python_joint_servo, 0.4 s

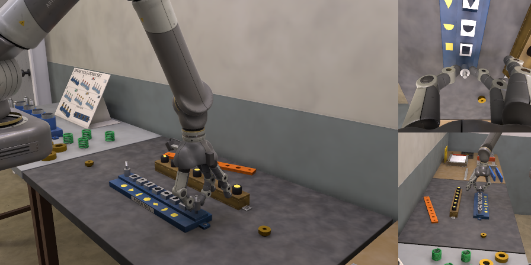R joints 46 40 16 119 -31 26 -18, 456 -249 917, 3 0 -100, 100 0 3, 16, tips 0 -20 176, 30 94 176, 0 19 177, -30 96 176. Torso joints 879. Camera -182 -915 1382, 67 69 -29, 71 -70 0
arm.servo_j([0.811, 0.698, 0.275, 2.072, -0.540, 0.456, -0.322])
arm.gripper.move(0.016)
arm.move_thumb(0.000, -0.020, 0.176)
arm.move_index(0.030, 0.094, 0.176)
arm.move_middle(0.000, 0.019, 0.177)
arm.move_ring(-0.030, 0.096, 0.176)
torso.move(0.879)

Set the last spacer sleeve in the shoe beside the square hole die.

arm.servo_j([0.795, 0.726, 0.255, 2.066, -0.544, 0.425, -0.301])
arm.gripper.move(0.018)
arm.move_thumb(0.000, -0.022, 0.176)
arm.move_index(0.030, 0.095, 0.176)
arm.move_middle(0.000, 0.021, 0.178)
arm.move_ring(-0.030, 0.095, 0.177)
